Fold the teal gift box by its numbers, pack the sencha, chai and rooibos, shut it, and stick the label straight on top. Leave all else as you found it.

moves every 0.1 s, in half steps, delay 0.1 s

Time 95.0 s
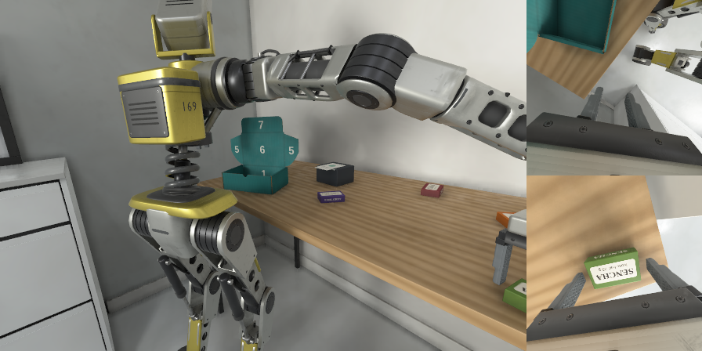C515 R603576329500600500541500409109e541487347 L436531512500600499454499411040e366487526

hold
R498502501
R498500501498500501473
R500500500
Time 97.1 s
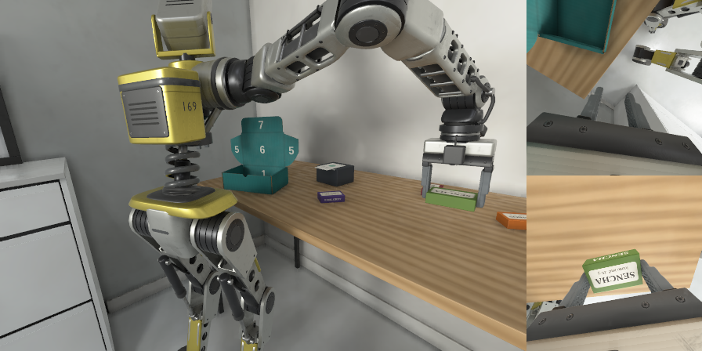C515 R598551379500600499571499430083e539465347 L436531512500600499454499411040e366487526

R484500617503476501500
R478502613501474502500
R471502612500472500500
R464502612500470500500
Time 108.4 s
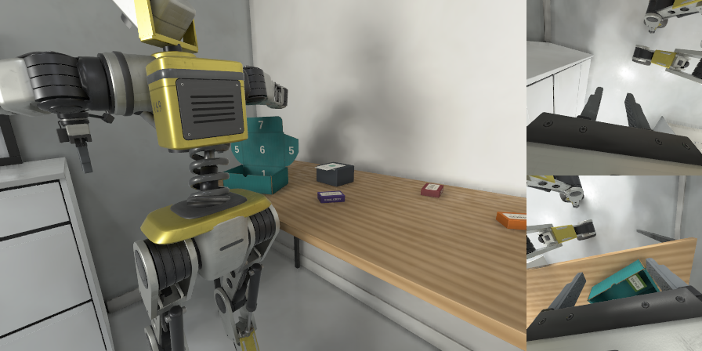C515 R453532485501600500437501578108e517485515 L375531422501600500563499422040e332487366

B443500500
B448500500
B456500500
B468500500
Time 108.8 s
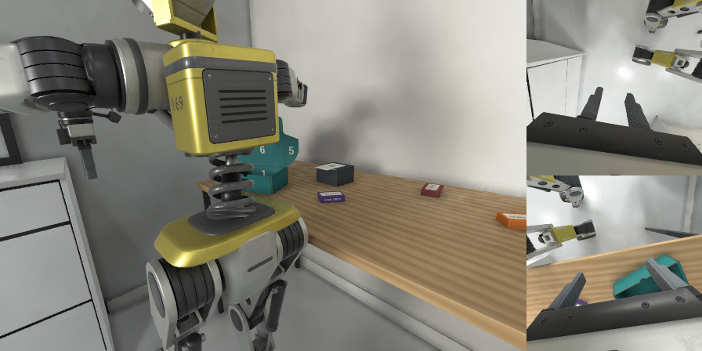C515 R468532466501600500437500578108e532485496 L390531403500600500563500422040e348487346

B482500500
B495500497
B502500488
B502500475
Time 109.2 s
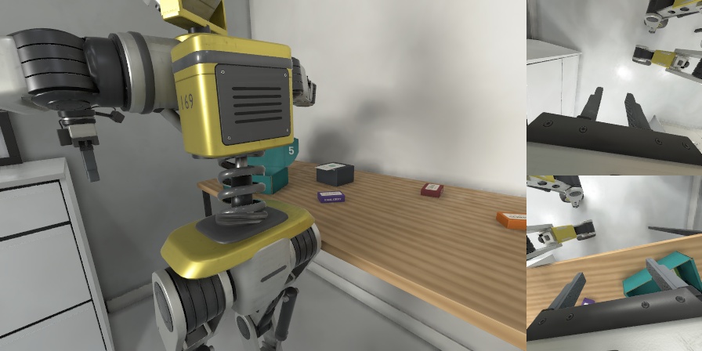C515 R473532460501600500438500578108e539485488 L395531399500600500562500422040e354487339

R502500499 B500500461
R504500498 L503498501 B499500449
B500500439
B500500433
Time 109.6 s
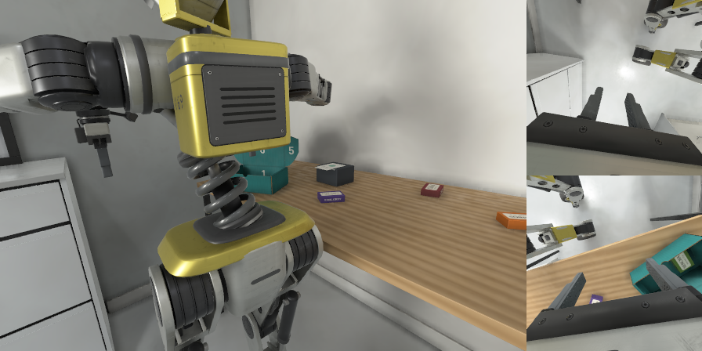C515 R484532461501600500449501586108e551485481 L399531410501600500552499414040e350487354

B499500429
R502500499 B499500427
B500500429
B500500434
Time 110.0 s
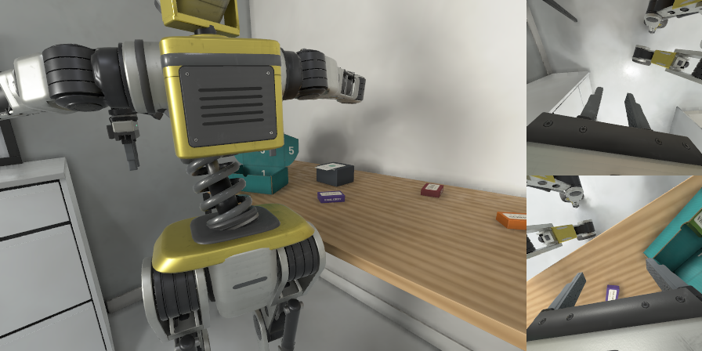C515 R504532457501600500469500595108e572485462 L409531426500600500531499405040e349487382

B500500441
B500500451
B500500463
R498500501 B500500476
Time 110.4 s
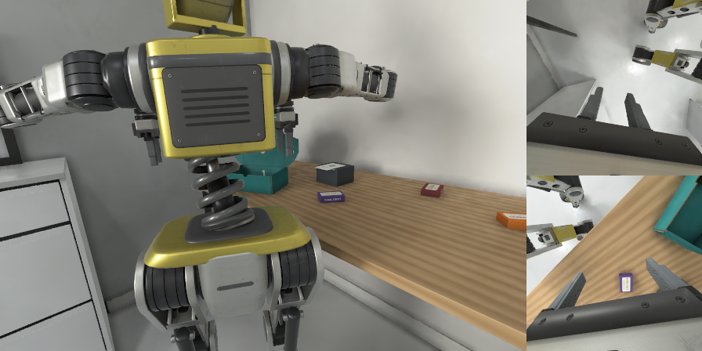C515 R518532452501600500485500599108e587485444 L419531438500600499515499401040e353487406

B500500490
R498500501 L497500499
hold
hold
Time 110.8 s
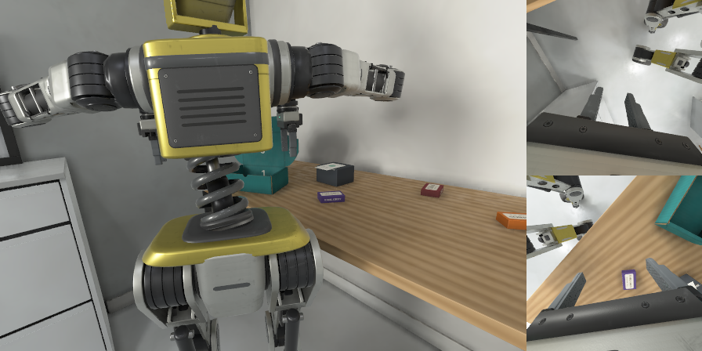C515 R519532451501600500488501599108e590485439 L420531439500600500512499401040e355487411

hold
R528506540500508500500
R555512580500518500500
R569516593500520500500
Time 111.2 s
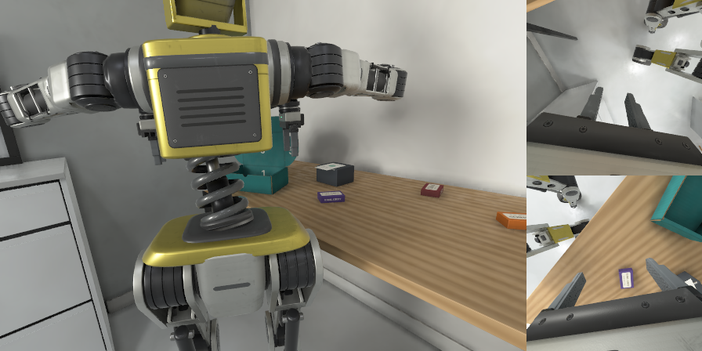C515 R523533457501600499493501600108e591485438 L420531439500600500512500401040e354487411

R571516589500520500500
R581516573502522499500
R595516552502522499500
R605516524503522501500
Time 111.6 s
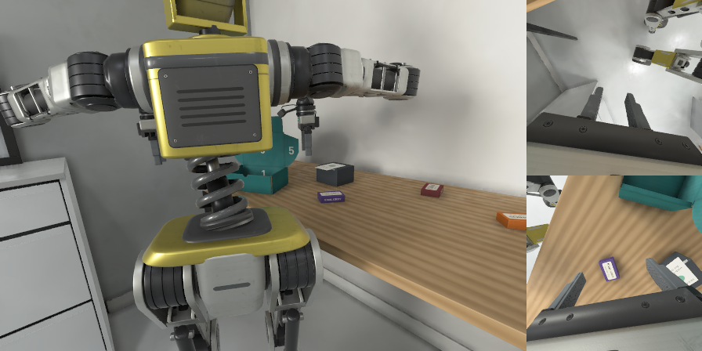C515 R541537474501600499509501600108e596485431 L420531439500600500512499401040e354487411

R611516501503520501500
R612514489500520500500
R611514487500520500500
R612516486502520499500
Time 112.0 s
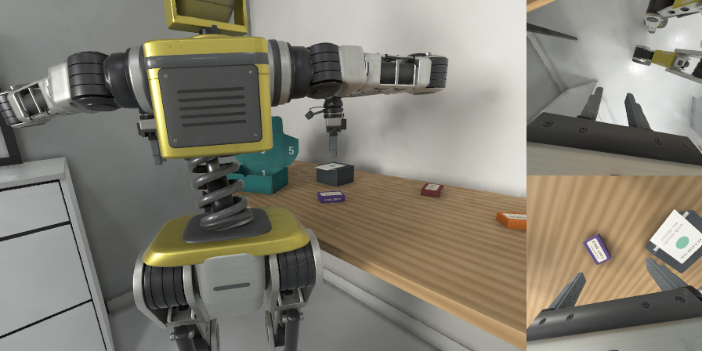C515 R565540474500600499524501597108e603482415 L420531439500600500512499401040e354487411

R612516485499520498500
R611514483500520500500
R612514485500520500500
R612514485500520500500
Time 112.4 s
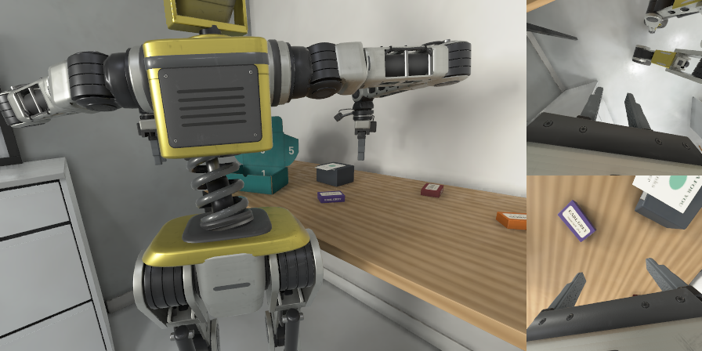C515 R590544471500600500539500592108e606478402 L420531439500600499512499401040e354487411

R610516486502520499500
R612516485501520497500
R612514485499520498500e502504495
R612514485500520500500e501508506
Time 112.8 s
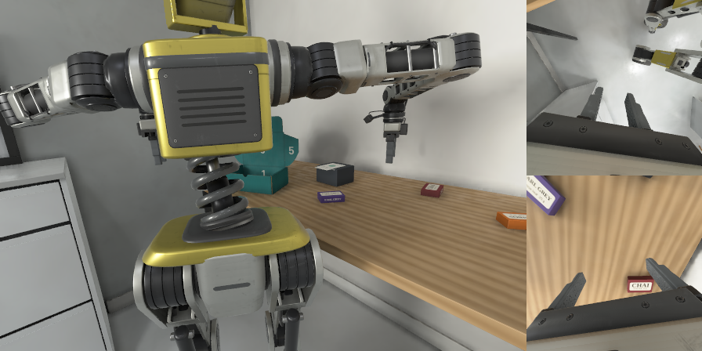C515 R615547467500600500553500585108e606476397 L420531439500600500512499401040e354487411

R611516487500520500500e499510516
R610520486502520499500
R604526487501518497500
R576550490499512498500
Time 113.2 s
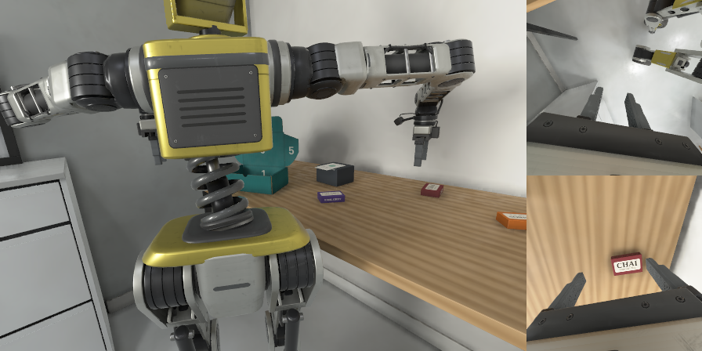C515 R639551464499600500565500576108e606479401 L420531439500600500512500401040e354487411

R546568497500508500500
R522554500
R509526500
hold
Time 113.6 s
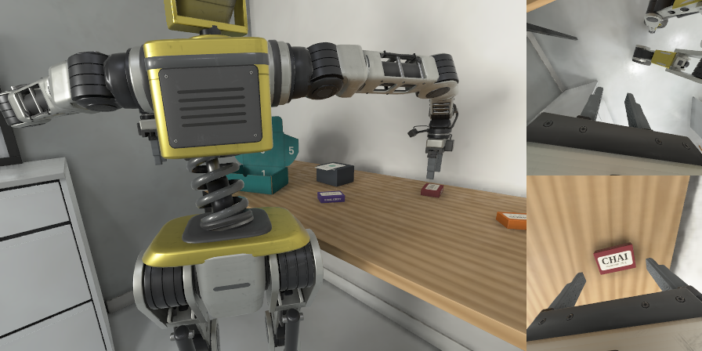C515 R648562463499600500569501573108e604484410 L420531439500600500512499401040e354487411

R500502500
hold
hold
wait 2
R497500499
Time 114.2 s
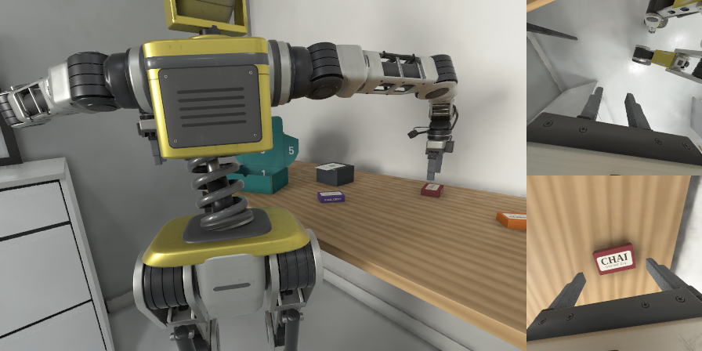C515 R649563463500600500569500573108e604484411 L420531439500600500512499401040e354487411

hold
hold
hold
R500532500
R500562500
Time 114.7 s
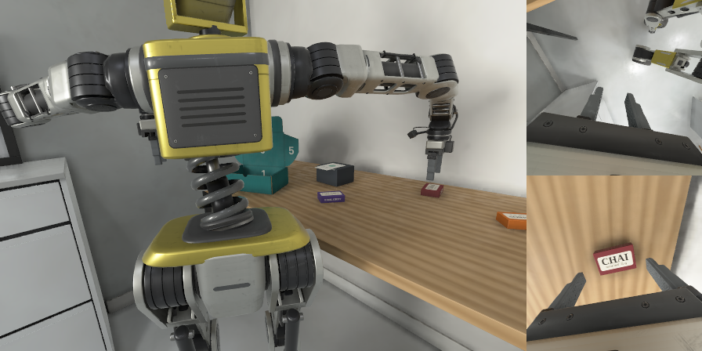C515 R648563462500600500569500573108e604484410 L420531439500600500512499401040e354487411

R498564501
R500548500
R500530500
R500518500
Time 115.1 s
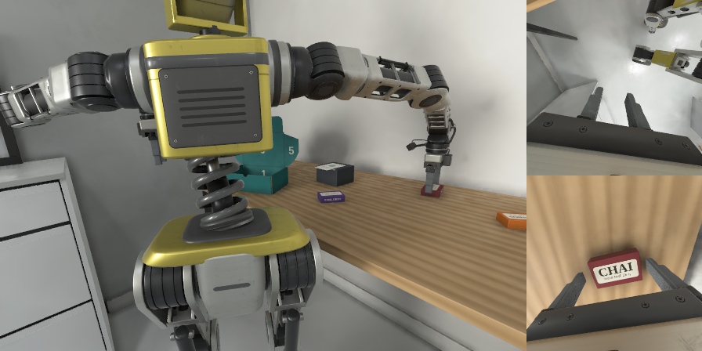C515 R648575462499600500569500573108e602490416 L420531439500600500512499401040e354487411

R501510502
hold
hold
R500498500499498498474
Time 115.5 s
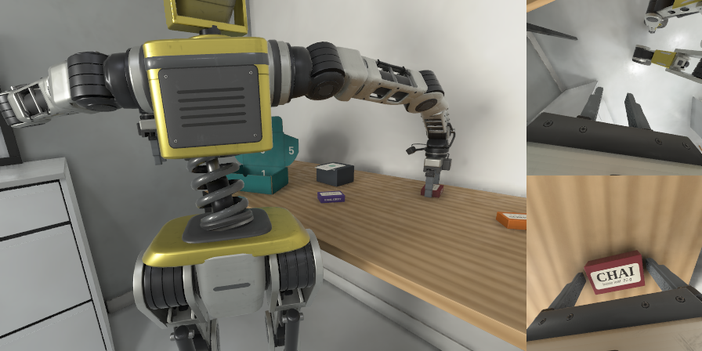C515 R648578463500600500569500573108e601492417 L420531439500600500512499401040e354487411

hold
R500500500500500500500
hold
hold
